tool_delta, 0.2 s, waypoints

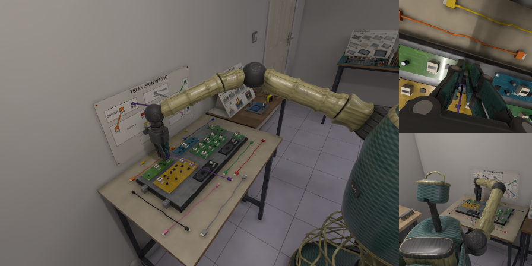R -226 644 794, 1 100 0, 60 0 80, 14. Base. Camera 718, -4 55 83, 100 7 0

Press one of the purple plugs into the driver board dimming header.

R507500489500501500490 B500500500
